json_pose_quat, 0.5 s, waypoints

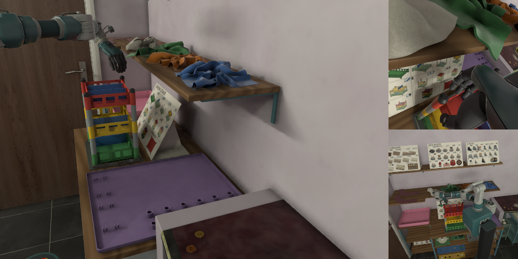R 640 101 380, 13 6 -99, 29 -96 -2, 47, tips 15 16 124, 22 77 126, 4 78 126, -12 75 121, -28 79 110. Base. Camera -119 -1251 679, 64 67 -38, 73 -69 1
{"arm": {"position": [0.640, 0.101, 0.380], "rotation": [0.018, -0.987, -0.144, -0.069], "gripper": 0.047, "thumb": [0.015, 0.016, 0.124], "index": [0.022, 0.077, 0.126], "middle": [0.004, 0.078, 0.126], "ring": [-0.012, 0.075, 0.121], "little": [-0.028, 0.079, 0.110]}, "base": [0.000, 0.000, 0.000]}

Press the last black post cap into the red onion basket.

{"arm": {"position": [0.568, 0.108, 0.465], "rotation": [0.018, -0.987, -0.145, -0.069], "gripper": 0.046, "thumb": [0.015, 0.017, 0.124], "index": [0.021, 0.077, 0.126], "middle": [0.004, 0.078, 0.125], "ring": [-0.012, 0.078, 0.122]}}
